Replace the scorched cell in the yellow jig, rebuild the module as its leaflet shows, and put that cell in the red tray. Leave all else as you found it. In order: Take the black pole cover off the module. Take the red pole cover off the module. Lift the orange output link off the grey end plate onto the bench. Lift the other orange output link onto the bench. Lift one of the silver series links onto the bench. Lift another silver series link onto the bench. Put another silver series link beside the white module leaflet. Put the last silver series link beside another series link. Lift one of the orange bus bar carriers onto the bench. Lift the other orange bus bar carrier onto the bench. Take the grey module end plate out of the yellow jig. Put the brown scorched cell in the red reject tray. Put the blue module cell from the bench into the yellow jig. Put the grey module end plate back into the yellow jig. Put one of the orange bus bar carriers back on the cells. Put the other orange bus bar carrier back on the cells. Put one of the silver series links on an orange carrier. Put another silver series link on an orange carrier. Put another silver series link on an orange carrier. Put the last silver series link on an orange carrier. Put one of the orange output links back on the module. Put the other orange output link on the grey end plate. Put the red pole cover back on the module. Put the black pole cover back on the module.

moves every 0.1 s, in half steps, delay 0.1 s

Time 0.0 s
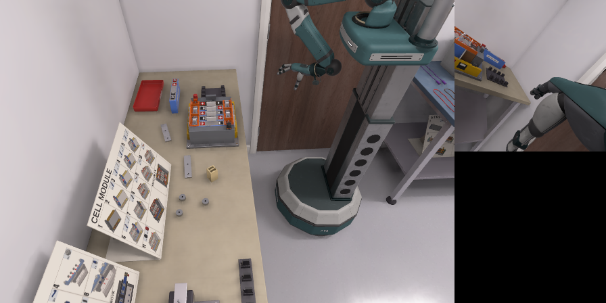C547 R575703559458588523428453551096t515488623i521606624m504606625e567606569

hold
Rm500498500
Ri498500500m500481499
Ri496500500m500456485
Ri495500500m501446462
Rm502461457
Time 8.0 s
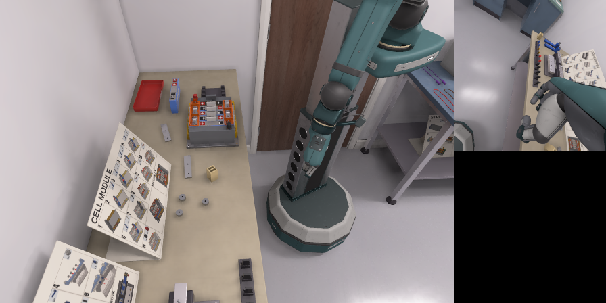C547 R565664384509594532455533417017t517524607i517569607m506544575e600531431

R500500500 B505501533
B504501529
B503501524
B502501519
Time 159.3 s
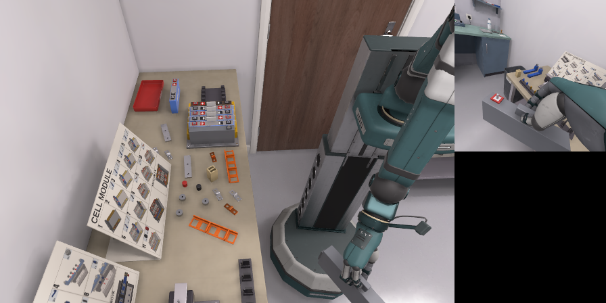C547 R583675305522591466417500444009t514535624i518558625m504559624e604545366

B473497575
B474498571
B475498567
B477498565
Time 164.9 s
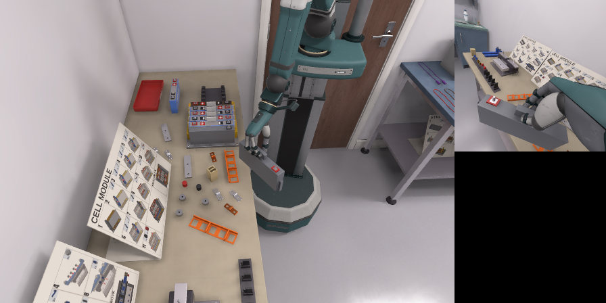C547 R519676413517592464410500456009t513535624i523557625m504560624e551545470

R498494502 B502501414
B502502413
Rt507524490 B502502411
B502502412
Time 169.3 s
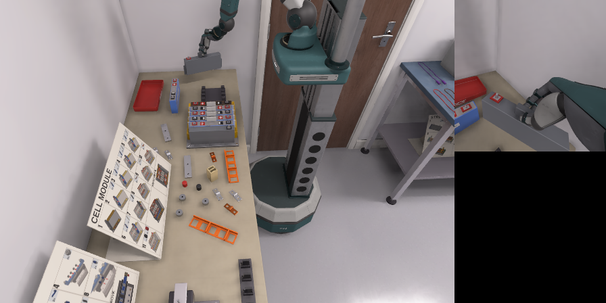C547 R463688602464592484460500592009t516535624i522558625m504558623e518555568

R518558564502512502500
R514550556502512502500
R513544549500510500500
R511540535
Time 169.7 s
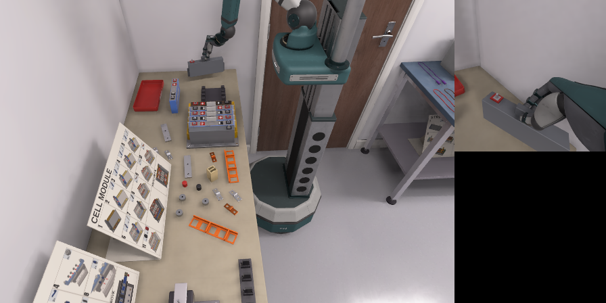C547 R466701615462592487468500595009t516535624i522558625m504558623e516568578

R509536521500504500500
R505532509
R503524504
R502516502t504524490i498481492m500495498
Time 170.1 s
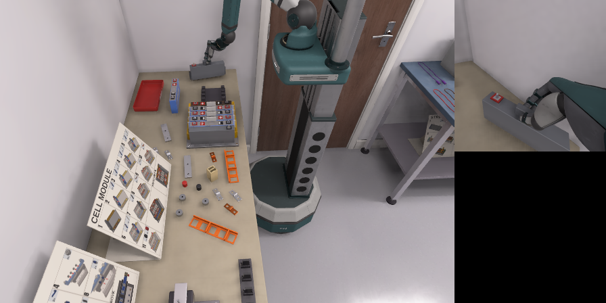C547 R466709619462592488470500596009t516535624i522558625m504558623e514576583

R502508500
R502502498
R502498498
hold
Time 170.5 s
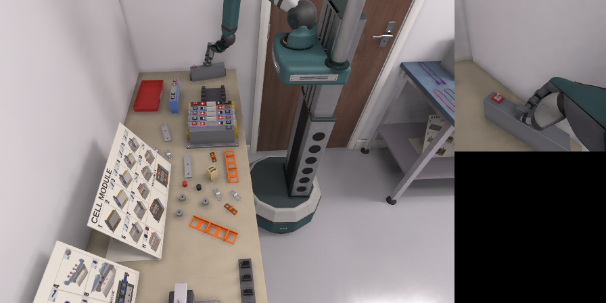C547 R467711619462592488470500596009t515535624i519558625m504558623e514579584

hold
R500502500t504518493i501486494m500496498
Rt501506498i500495498m500499499
Rt500499500i499501500m500501500
Rt500497500i499503500m500504500
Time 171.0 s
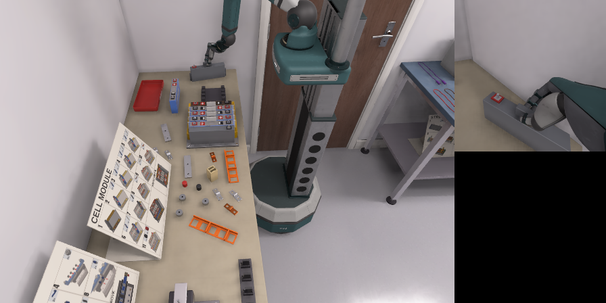C547 R467711619462592488470500596010t515533624i520558625m504558623e514579584

Rt500496500i499505500m500505501
Rt500492500i501511500m500509502
Rt500494500i502508500m500505502
Ri502504500m500503501
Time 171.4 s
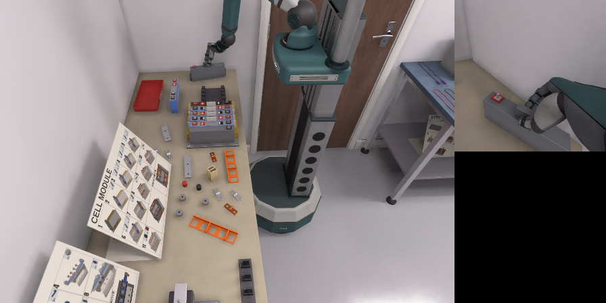C547 R467712619462592488470500596025t515527624i519567625m504566624e514579584

hold
Rm500501500
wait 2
R500498500
R500492500t500501500
R502486500
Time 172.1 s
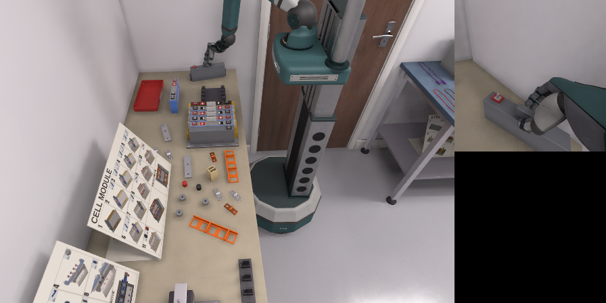C547 R467711619462592488470500596028t515525624i521568625m504568625e514579584

R502480500
R500476500
R500476500
R500478500
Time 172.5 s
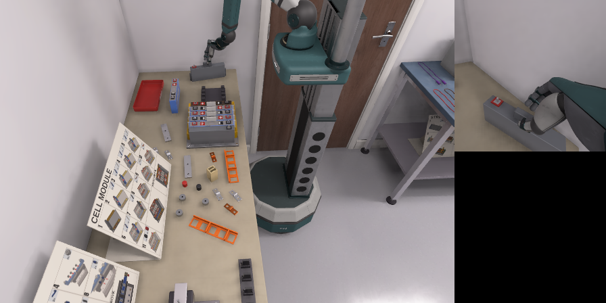C547 R467707619462592488470500596028t515526624i521568625m504568625e515576583

R500482500
R500488500
hold
R498498500
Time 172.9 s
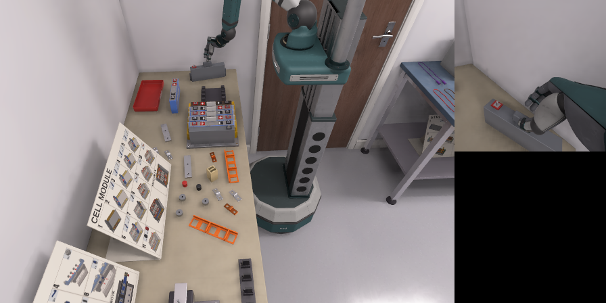C547 R467704619462592488470500596028t515526624i521568625m504568625e516572582

hold
hold
hold
R501478494t500493500i500506500m500507500
R499458482496500501500
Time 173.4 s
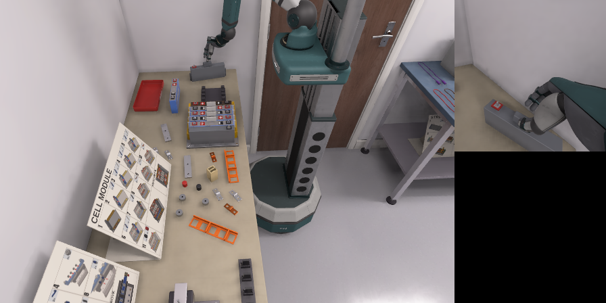C547 R467703619462592488470500596028t515526624i521569625m504568625e516572582

R495458452488502500500
R491468425480504499500
R488484407475506498500
R487496399473506498500
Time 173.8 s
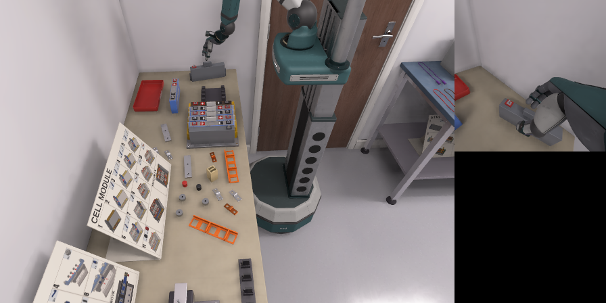C547 R465695605461589478473512595041t515519624i521574625m504575625e516562573

R487502397473506496500
R486500395475506494500
R486500395475504494500
R484500395476504491500
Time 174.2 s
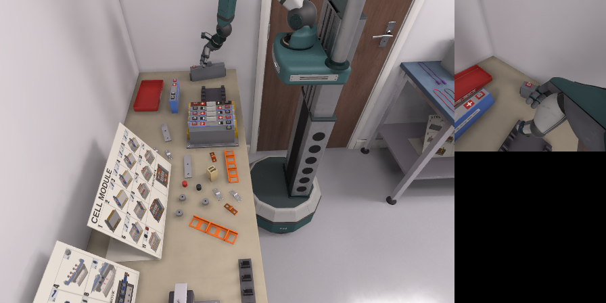C547 R464695586463586465477529593041t515519624i521574625m504575625e513559566

R486502393478504489500
R486502393480502489500
R484500391480502487500
R484500393482502487500
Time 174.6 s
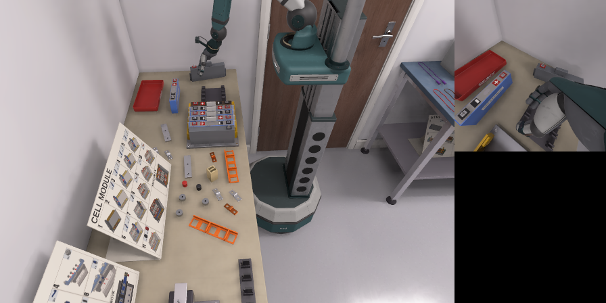C547 R461695563468582452482544588041t515519624i521574625m504575625e510556555

R484500393484502486500
R484500393485502484500
R484502393487502484500
R487508401489502483500
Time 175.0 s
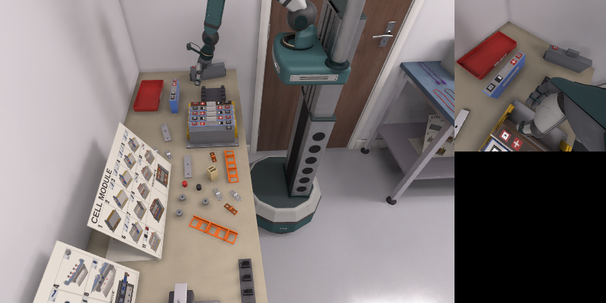C547 R459695541476579444490555583041t515519624i521574625m504575625e506555542

R491524427494500489500
R494538458497500492500
R497538482
R499532494
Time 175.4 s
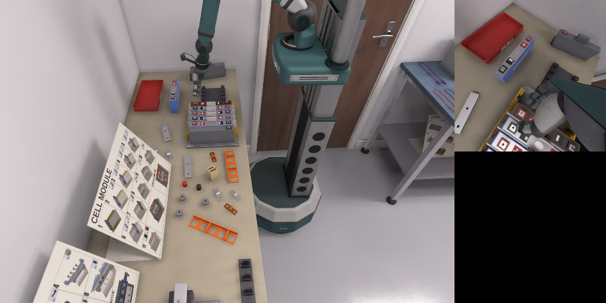C547 R457701528482579441495559580041t515519624i521574625m504575625e502559533

R502524498
R500514500
R500506502
R500502502
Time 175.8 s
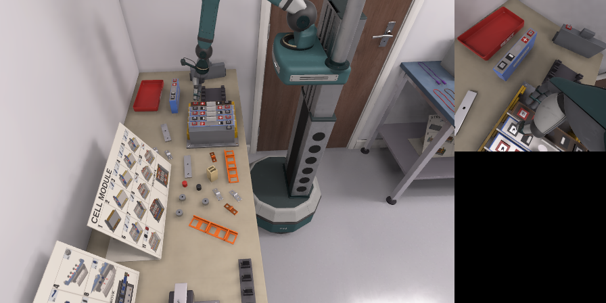C547 R457705527482579441495559580041t515519624i521574625m504575625e499564533

hold
hold
hold
R498516500
R498532500
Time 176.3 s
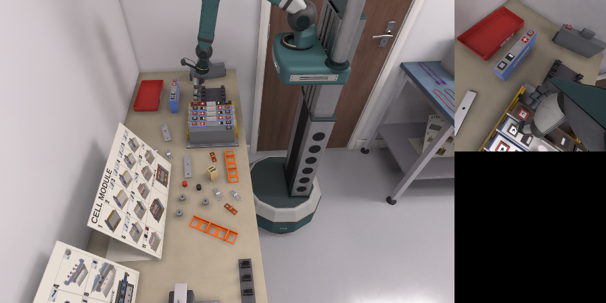C547 R457706527482579441495559580041t515519624i521574625m504575625e499564533

R500536502
R501528504
R501516508500506502500
R504506512498512502500
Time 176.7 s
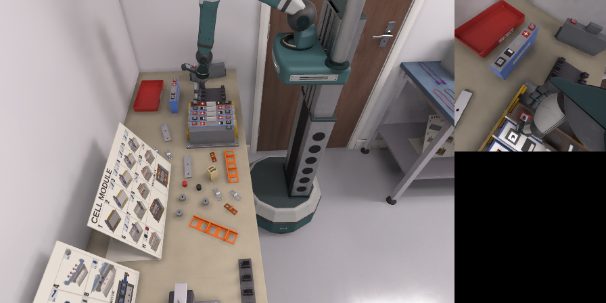C547 R457713528482579441495559580041t515519624i521574625m504575625e495569533

R504502514499514504500
R504500514499516504500
R506498515496522503500t501503500
R506498515494526503500
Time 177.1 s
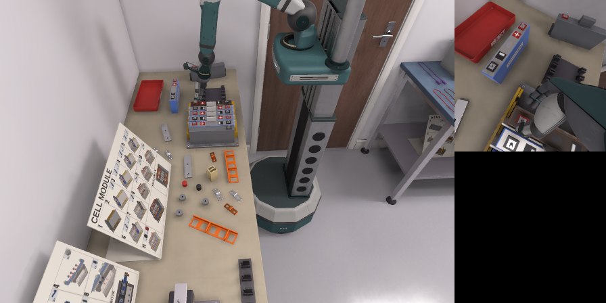C547 R458713530473577442503560580043t515516625i521574625m504575625e495570535

R508500513495528505500t501504500
R508500513495528505500
R508502513494528503500t500504499
R508502513494528503500
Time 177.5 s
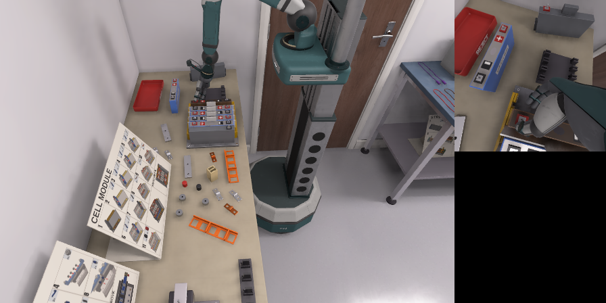C547 R459713533459574446517564575042t515518625i521574625m504575625e495570536

R506502511495526505500
R506502511495524505500
R506504511494524503500
R506504511494524503500
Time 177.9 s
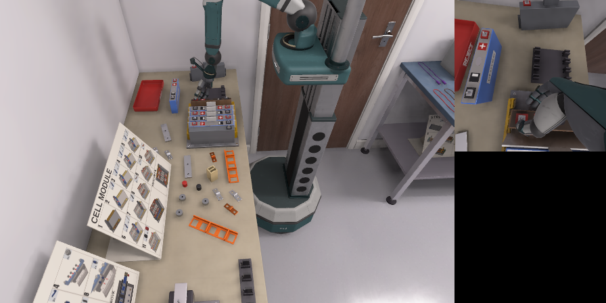C547 R460713536447571453529567568039t516521624i521574625m504575625e495570537

R505502509496516501500t499500500
R507502507
R509500503503488495500
R510500499505474491500t500499501m500498500
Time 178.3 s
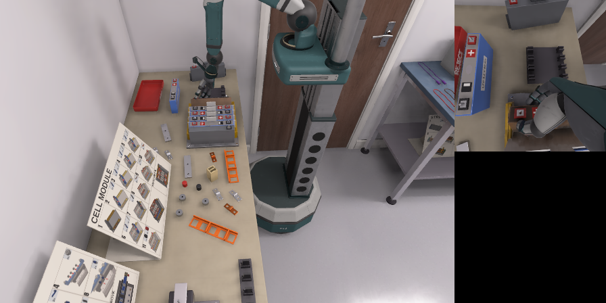C547 R461714538443570456535569564040t515521624i521574625m504576625e495571538

R509498495506466489500
R509498495506464489500t500499500m500497500
R509498495504466489500
R509498495504466489500
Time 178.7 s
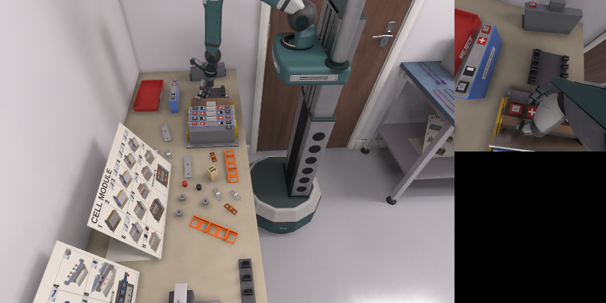C547 R463714537461576447523563574041t515520624i521574625m504576626e496570539

R511500494504464489500m500497499
R511500494502466490500m500497499
R513500494502470490500
R516502496501472490500
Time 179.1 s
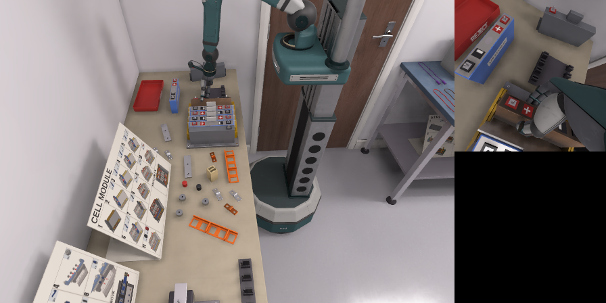C547 R467714535483579442506560580040t515519624i521574625m504574625e496569539

R520504497501478492500
R524506498501482492500
R524508498499486492500
R524506498499486492500
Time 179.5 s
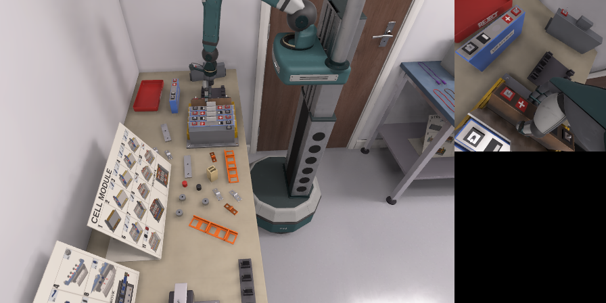C547 R471715535495580440499560580040t515519624i521574625m504574625e496569540

R520506497499488494500
R516504498499492496500m500499500
R508502499499496496500
R502500500500498498500
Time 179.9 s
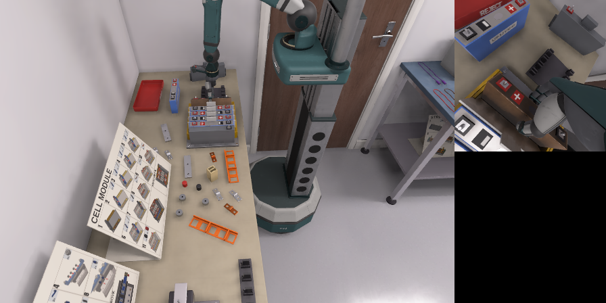C547 R475716534503580440495560580040t515519624i521575625m504574625e496570540

Rm500499500
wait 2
Rt500504500
Rm500499500
Rt500504500m500499500
Rt500504500m500499500
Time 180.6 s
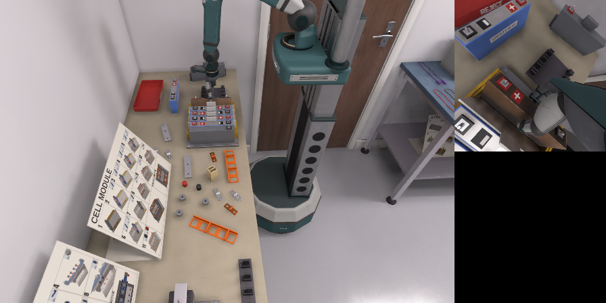C547 R475716534504580440495560580036t515524624i521575625m504574625e496570540

Rm500499500
Rt500503500
Rt500503500
Rt500503500
Rt500503500
Rt500500501
Rt501507498i500493499m500496499
Rt502518494i500487497m500492498
Rt502525490i500482496m500490497
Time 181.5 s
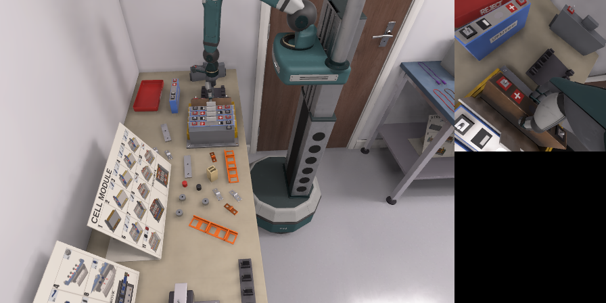C547 R475716534504580440495560580030t515529624i521574625m504574625e496570540

Rm500490497
Ri499482496m500489497
Rt502523492
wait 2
R502494500
R500486502
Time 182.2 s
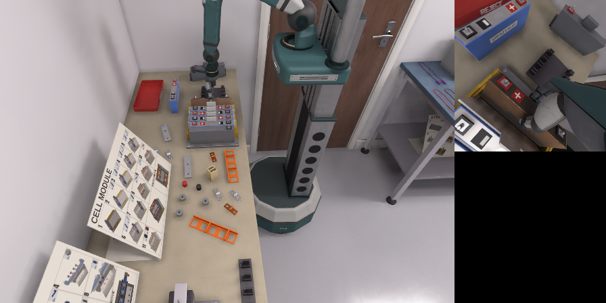C547 R475716535503580440495560580028t515530624i521573625m504574625e496570540

R501472504500502500500
R499458506
R501452508
R501446508
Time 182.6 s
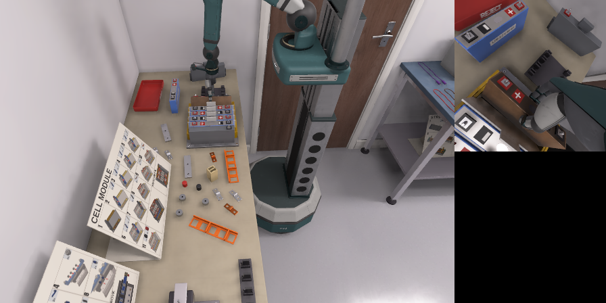C547 R475712535503580440496560580028t515531624i520574625m504574626e498566540

R501450506
R501460504500502500500
R500472502
R498480502
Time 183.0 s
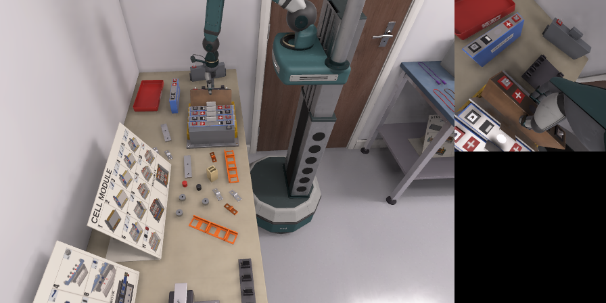C547 R476702536502580440496560580028t515531624i520574625m504574626e504558540

R500486502
hold
hold
hold
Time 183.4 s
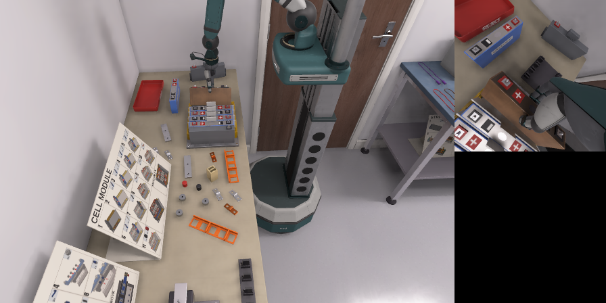C547 R475701536502580440496560580028t515531624i520574625m504574626e504557540

hold
hold
R500474502
R498450502500498500500
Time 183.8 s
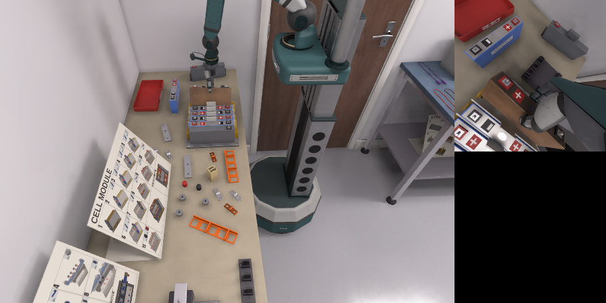C547 R475701536502580440496560580028t515531624i520574625m504574626e504557540

R487426506500494502500
R472418512501488504500
R445438522503480510500
R426468529504472512500
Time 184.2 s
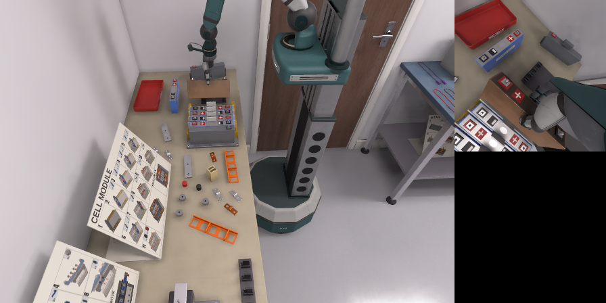C547 R471687538504580441490559580028t515531624i520574625m504574626e513548539

R416488533506466513500
R416492533506466513500
R420492530508466513500
R419492528508468513500
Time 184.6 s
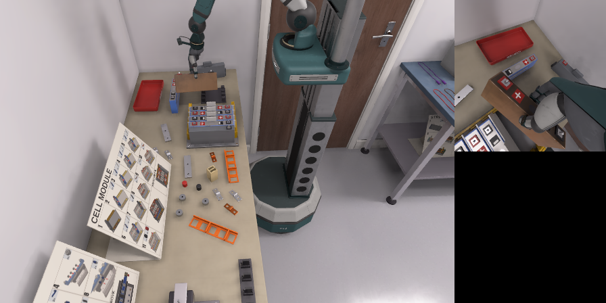C547 R456685544510583445468555577028t515531624i520574626m504574626e510551541

R419494528510468513500
R419492528510468513500
R421492528512468514500
R423490528512468514500
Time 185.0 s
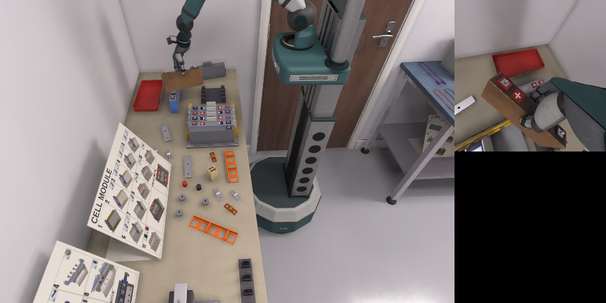C547 R436685551515588455443545569028t515531624i520574626m504574626e503560544

R423490528512468512500t501522492i500481495m501488496
R423490528514468512500
R423492528514468512500
R425492525514468512500
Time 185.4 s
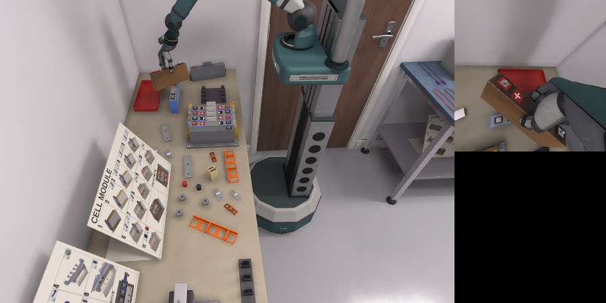C547 R422685556517592466426535558028t514531624i521573625m504574626e499566545

R425490525516468512500
R425490525516470512500
R427490525518470511500
R427490525518470511500t503523491
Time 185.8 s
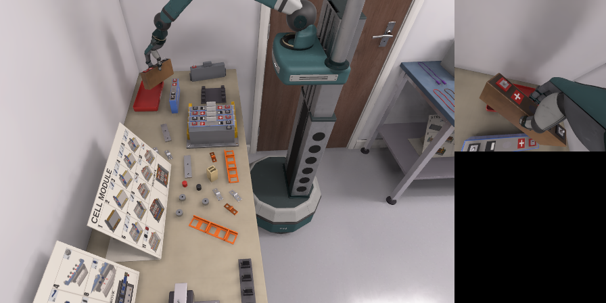C547 R406685562517597480412524542028t514530624i521573625m504574626e494576547

R427496525518470511500
R431506524518472510500
R450536518513480508500
R473562510507490507500
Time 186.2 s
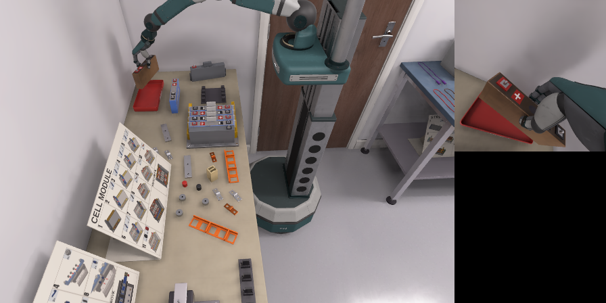C547 R389688569513599498403513522028t514530624i521573625m504574626e488596548

R492568503503496504500
R498554500
R500538500
R502526500500500502500
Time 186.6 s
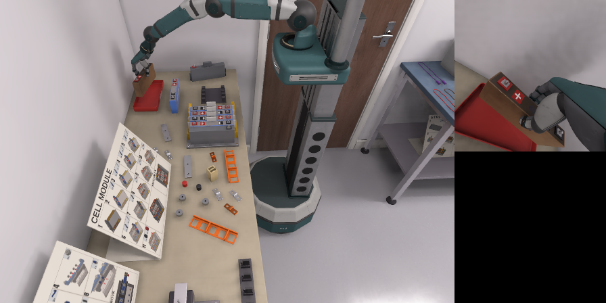C547 R386701569511599500403511520028t514530624i521573625m504574626e487607548

R500514500
R502508500t504524491
hold
hold
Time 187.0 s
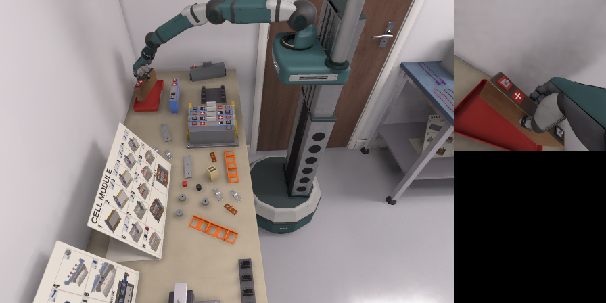C547 R386707569511599500403511520028t515530624i521573625m504574626e487613548

hold
hold
R500492502
hold
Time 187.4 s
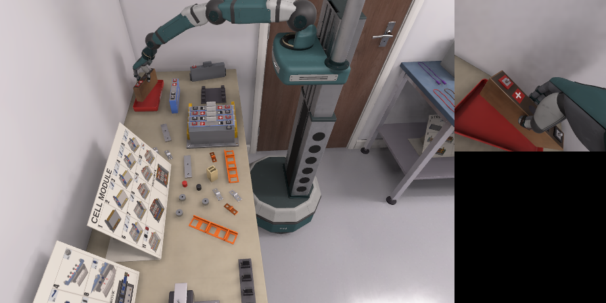C547 R386707569511599500403511520028t516530624i521573625m504573625e487613548

hold
hold
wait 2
R502488500
hold
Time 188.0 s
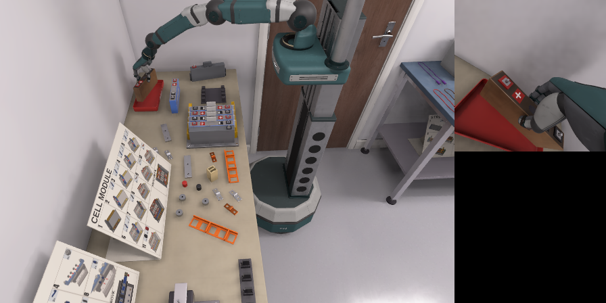C547 R386708569511599500403511520028t516530624i521573625m504573625e487613548

hold
hold
R503506504503500504500
R503520506503498506500t501524491
